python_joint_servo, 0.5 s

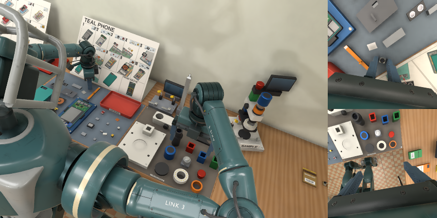R joints 5 106 18 122 -64 100 -144, 309 -368 1052, 0 0 -100, 0 -100 0, 110. L joints 83 26 -98 54 -88 78 -22, 602 224 798, 0 0 -100, 77 64 0, 24. Torso joints 332. Base. Camera -194 -404 1675, 68 19 -71, 40 -91 14
right.servo_j([0.088, 1.844, 0.312, 2.127, -1.121, 1.751, -2.514])
right.gripper.move(0.110)
left.servo_j([1.454, 0.450, -1.714, 0.942, -1.541, 1.355, -0.380])
left.gripper.move(0.024)
torso.move(0.332)
base.move(0.000, 0.000, 0.000)

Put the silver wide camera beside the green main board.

left.servo_j([1.453, 0.449, -1.714, 0.939, -1.541, 1.355, -0.382])
left.gripper.move(0.009)
